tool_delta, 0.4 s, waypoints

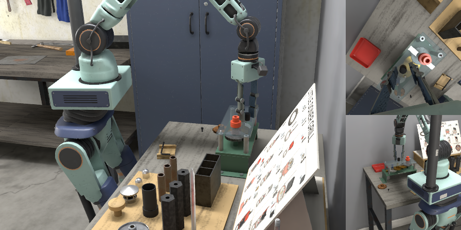R 222 511 1216, 0 100 0, -79 0 -61, 40. Base. Camera 672, -2 38 92, 100 5 0

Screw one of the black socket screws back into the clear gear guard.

R499505462500500470479 B500500500
